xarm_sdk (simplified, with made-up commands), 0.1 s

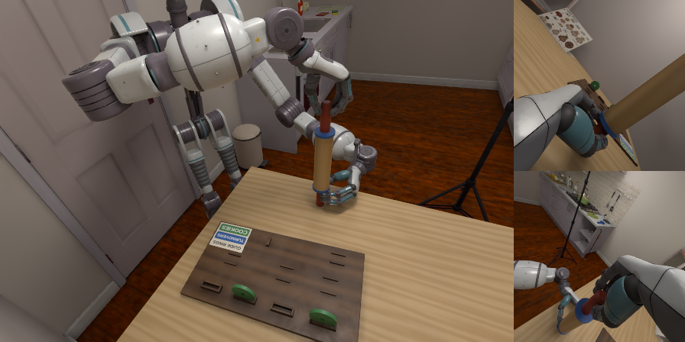R 702 127 401, -2 1 -100, 55 84 -1, 20, tips 21 38 153, 34 80 155, 9 76 153. L 701 137 69, -37 -92 -11, -93 37 0, 23, tips 21 -36 153, 30 -80 155, 5 -80 154. Base. Camera 1195 -381 773, -68 36 -64, 55 83 -11
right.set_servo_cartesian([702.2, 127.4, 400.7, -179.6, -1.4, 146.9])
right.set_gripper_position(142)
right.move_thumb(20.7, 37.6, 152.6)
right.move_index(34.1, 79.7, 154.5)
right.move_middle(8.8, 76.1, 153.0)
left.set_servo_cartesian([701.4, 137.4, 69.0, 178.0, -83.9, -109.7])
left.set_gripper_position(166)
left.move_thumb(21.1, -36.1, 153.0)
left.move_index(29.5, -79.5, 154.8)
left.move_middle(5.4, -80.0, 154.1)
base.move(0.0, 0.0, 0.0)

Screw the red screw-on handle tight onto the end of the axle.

right.set_servo_cartesian([701.9, 128.1, 400.8, -179.5, -1.1, 127.2])
right.set_gripper_position(37)
right.move_thumb(23.5, 55.5, 147.5)
right.move_index(32.3, 68.1, 151.3)
right.move_middle(8.6, 70.8, 150.9)
left.set_servo_cartesian([701.5, 137.3, 67.9, 176.3, -83.7, -108.1])
left.set_gripper_position(59)
left.move_thumb(23.9, -71.9, 139.0)
left.move_index(29.0, -56.0, 146.1)
left.move_middle(6.0, -66.7, 148.6)
base.move(-0.1, -0.1, 0.0)
